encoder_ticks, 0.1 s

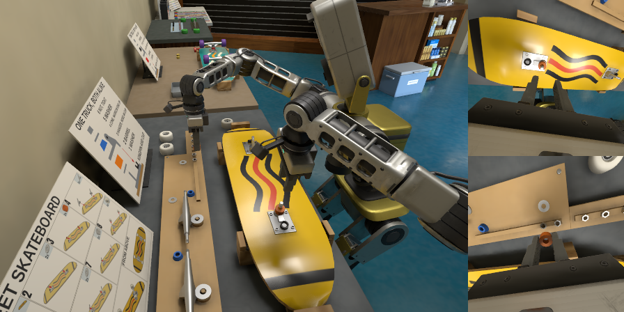R joints 116 31 -109 83 115 -84 48, 501 -140 104, 1 8 -100, 0 -100 -8, 24. L joints 146 66 -110 118 -47 95 -126, 308 226 208, 0 -26 -97, -1 -97 26, 31. Torso joints 271. Base. Camera 518 749 645, -14 -82 -56, -99 17 -1
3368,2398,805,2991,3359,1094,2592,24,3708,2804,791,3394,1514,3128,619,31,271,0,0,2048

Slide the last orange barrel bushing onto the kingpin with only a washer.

3418,2496,834,3173,3386,1103,2686,0,3708,2803,791,3394,1514,3129,619,31,271,0,0,2048
